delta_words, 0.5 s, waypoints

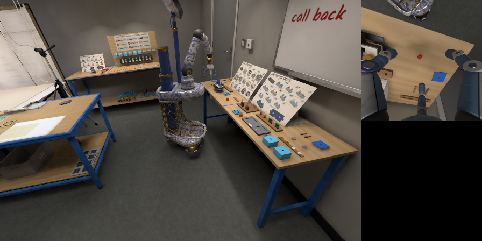R 302 560 1841, 0 100 1, 7 -1 100, 109, tips 0 -64 147, 54 31 147, -53 31 147. Base. Camera 1392, -5 53 85, 100 9 0

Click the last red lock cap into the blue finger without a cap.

R right 1 down 12 away 5 ccw 32 close 37t500514500i481489500m520489500 B500500500
